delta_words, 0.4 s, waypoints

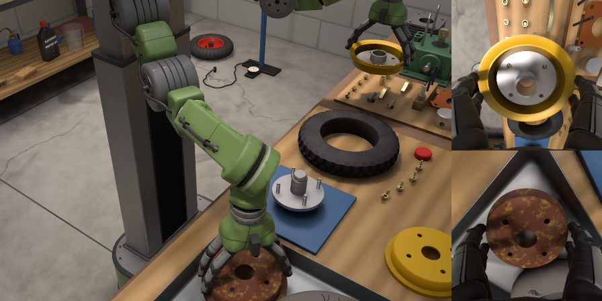R 36 716 564, -1 100 -1, 97 1 25, 126, tips 19 -75 146, 18 76 146, -18 77 145, -18 -77 145. L 422 594 1208, 0 100 0, 81 1 -58, 126, tips 18 82 141, 18 -83 141, -18 -83 141, -18 82 141. Base. Camera 1566, 0 61 79, 100 0 0

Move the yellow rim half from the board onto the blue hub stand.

R right 20 up 69 away 2 tipnear 1 ccw 2 tipright 1t499493496i500505497m500505496r500495496 L up 2 tipaway 0t498468508i502539509m502553509r502453509
